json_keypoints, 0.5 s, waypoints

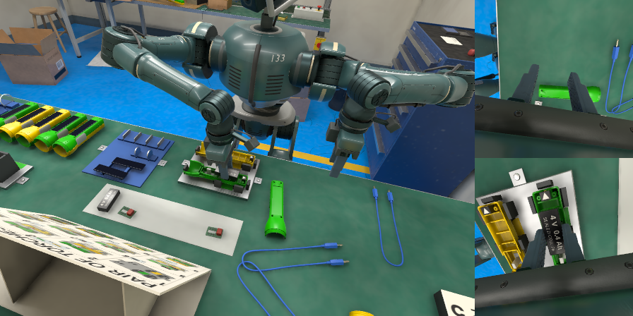R 409 1 63, -9 11 -99, 100 -1 -9, 25. L 369 271 134, 0 0 -100, 100 1 0, 44. Base. Camera 894 137 571, -72 -16 -67, -27 96 6
{"right": {"points": [419.8, -12.1, 181.8, 386.2, 1.3, 65.2, 431.0, 1.0, 60.9]}, "left": {"points": [368.8, 271.5, 253.9, 401.3, 271.6, 134.0, 337.3, 271.1, 133.7]}, "base": [0.0, 0.0, 0.000]}

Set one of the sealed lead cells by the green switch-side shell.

{"right": {"points": [420.1, -7.1, 182.7, 388.8, 9.8, 66.3, 428.8, 10.0, 62.5]}, "left": {"points": [368.7, 271.7, 253.6, 401.3, 271.8, 133.7, 337.2, 271.3, 133.4]}}
